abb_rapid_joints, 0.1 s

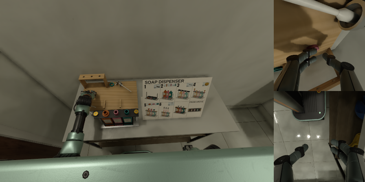R joints -58 31 134 17 -72 22, 129 -303 818, 0 0 -100, 100 0 0, 59, tips 0 -39 145, 12 38 146, -12 38 146. L joints 3 8 85 -15 -42 -91, 603 349 843, 73 26 -64, 1 92 39, 14, tips 0 16 145, 12 -14 147, -12 -15 146. Torso joints 796. Base. Camera 122 -4 1545, 56 -3 -83, -5 -100 0
T_ROB_R: MoveAbsJ [-58.0,31.4,133.7,16.6,-72.5,22.2], vmax, fine, tool0;
T_ROB_R: g_MoveTo 59.5;
T_ROB_R: Set_thumb [0.0,-38.7,145.4];
T_ROB_R: Set_index [11.5,37.9,146.4];
T_ROB_R: Set_middle [-11.5,37.9,146.4];
T_ROB_L: MoveAbsJ [3.2,7.7,85.3,-14.6,-41.7,-90.7], vmax, fine, tool0;
T_ROB_L: g_MoveTo 13.8;
T_ROB_L: Set_thumb [0.0,16.5,145.5];
T_ROB_L: Set_index [11.5,-14.3,146.5];
T_ROB_L: Set_middle [-11.5,-14.5,146.4];
Set_torso [795.6];
Set_base [0.0,0.0,0.0];

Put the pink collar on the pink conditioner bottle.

T_ROB_R: g_MoveTo 60.1;
T_ROB_R: Set_thumb [0.0,-39.0,145.4];
T_ROB_R: Set_index [11.5,39.0,146.6];
T_ROB_R: Set_middle [-11.5,39.0,146.6];
T_ROB_L: MoveAbsJ [1.1,8.0,87.5,-14.6,-41.9,-90.3], vmax, fine, tool0;
T_ROB_L: g_MoveTo 14.3;
T_ROB_L: Set_thumb [0.0,15.6,145.0];
T_ROB_L: Set_index [11.5,-15.3,146.8];
T_ROB_L: Set_middle [-11.5,-14.7,146.4];
